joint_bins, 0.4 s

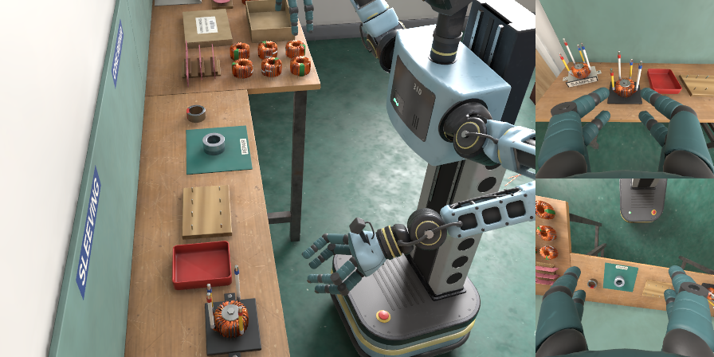R joints -24 146 68 82 -39 114 139, 372 -175 1192, 0 0 -100, 0 100 0, 112, tips 19 -66 131, 19 66 131, -19 66 131, -19 -66 131. L joints 31 118 -43 124 70 -6 128, 516 407 966, 89 -16 -42, -18 -98 1, 40, tips 19 28 131, 19 -28 131, -19 -29 131, -19 28 131. Torso joints 561. Base. Camera 792 1031 1817, -21 -71 -67, -96 29 -1

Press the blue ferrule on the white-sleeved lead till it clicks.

128 128 128 128 128 128 128 255 128 128 128 128 128 128 128 128 128 128 128 128 127 129 128 128 129 129 128 92 128 128 128 128 128 128 128 128 128 128 128 128 128 128 128 128
